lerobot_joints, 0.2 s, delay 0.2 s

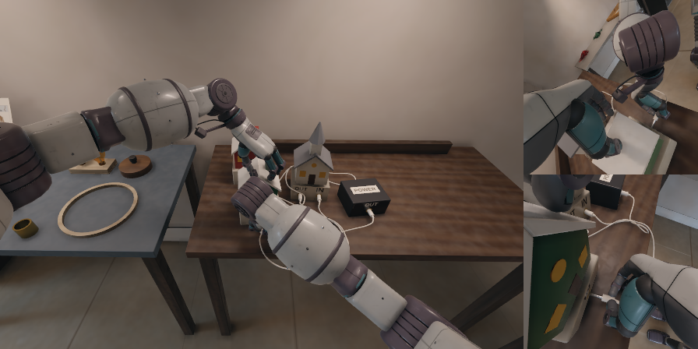R joints 42 18 -46 101 17 -113 147, 643 -44 23, 30 37 -88, -10 -90 -41, 0, tips 24 42 134, 28 69 136, 9 56 78. L joints 93 25 -88 76 116 -66 -81, 734 -48 212, 18 -9 -98, 49 87 1, 51, tips 21 -22 153, 29 -94 154, 6 -94 154. Torso joints 552. Base. Camera 135 -6 702, 76 -6 -64, -8 -100 0
{"right_j1.pos": 42.0, "right_j2.pos": 17.6, "right_j3.pos": -45.6, "right_j4.pos": 101.1, "right_j5.pos": 17.1, "right_j6.pos": -113.0, "right_j7.pos": 147.3, "right_grip.pos": 0, "right_thumb_x.pos": 24.2, "right_thumb_y.pos": 42.5, "right_thumb_z.pos": 133.6, "right_index_x.pos": 28.3, "right_index_y.pos": 68.8, "right_index_z.pos": 136.3, "right_middle_x.pos": 8.8, "right_middle_y.pos": 56.4, "right_middle_z.pos": 78.3, "left_j1.pos": 92.8, "left_j2.pos": 25.0, "left_j3.pos": -88.3, "left_j4.pos": 75.7, "left_j5.pos": 116.2, "left_j6.pos": -65.7, "left_j7.pos": -81.0, "left_grip.pos": 43, "left_thumb_x.pos": 21.4, "left_thumb_y.pos": -22.5, "left_thumb_z.pos": 153.0, "left_index_x.pos": 29.5, "left_index_y.pos": -94.4, "left_index_z.pos": 154.4, "left_middle_x.pos": 5.7, "left_middle_y.pos": -93.7, "left_middle_z.pos": 154.2, "t1.pos": 552.3, "forward.pos": 0.0, "left.pos": 0.0, "turn_left.pos": 0.0}

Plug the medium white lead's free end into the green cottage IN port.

{"right_j1.pos": 42.6, "right_j2.pos": 17.2, "right_j3.pos": -45.3, "right_j4.pos": 99.7, "right_j5.pos": 17.1, "right_j6.pos": -112.4, "right_j7.pos": 146.7, "right_grip.pos": 0, "right_thumb_x.pos": 25.4, "right_thumb_y.pos": 52.3, "right_thumb_z.pos": 129.1, "right_index_x.pos": 29.6, "right_index_y.pos": 58.8, "right_index_z.pos": 130.3, "right_middle_x.pos": 8.8, "right_middle_y.pos": 56.4, "right_middle_z.pos": 78.4, "left_j1.pos": 92.7, "left_j2.pos": 25.0, "left_j3.pos": -88.3, "left_j4.pos": 75.7, "left_j5.pos": 116.2, "left_j6.pos": -65.7, "left_j7.pos": -81.0, "left_grip.pos": 44, "left_thumb_x.pos": 21.4, "left_thumb_y.pos": -22.1, "left_thumb_z.pos": 153.0, "left_index_x.pos": 29.4, "left_index_y.pos": -94.0, "left_index_z.pos": 154.5, "left_middle_x.pos": 5.7, "left_middle_y.pos": -93.4, "left_middle_z.pos": 153.8, "t1.pos": 552.3, "forward.pos": 0.0, "left.pos": 0.0, "turn_left.pos": 0.0}
